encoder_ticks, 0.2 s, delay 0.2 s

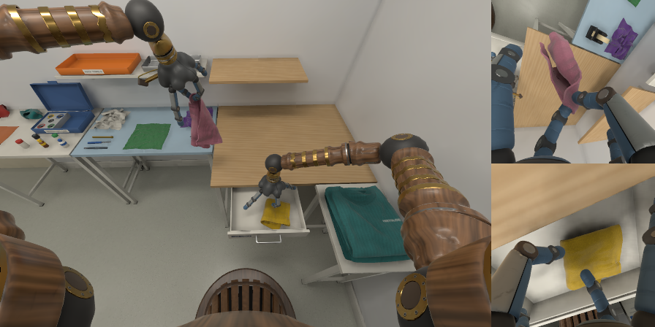R joints 34 75 -124 99 72 -64 -131, 559 -135 766, -9 -4 -99, -91 -39 10, 45, tips 0 -33 179, 146 0 157, 0 32 179, -146 0 157. L joints 53 109 -88 109 -85 68 128, 744 203 1263, 36 -12 -93, 35 94 1, 0, tips 0 11 176, 116 0 177, 1 -9 175, -115 0 177. Torso joints 421. Base. Head 0 52. Camera 113 1 1658, 61 0 -79, 0 -100 0
2440,2907,643,3176,2872,1315,562,45,0,-33,179,146,0,157,0,32,179,-146,0,157,2651,3289,1044,3283,1075,2820,3504,0,0,11,176,116,0,177,1,-9,175,-115,0,177,421,0,0,2048,2047,2641

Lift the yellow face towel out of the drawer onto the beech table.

2434,2896,641,3159,2868,1320,556,45,0,-32,179,146,0,157,0,32,179,-145,0,158,2651,3289,1044,3283,1075,2820,3504,1,0,-10,161,116,0,177,0,21,152,-115,0,177,421,0,0,2048,2048,2641
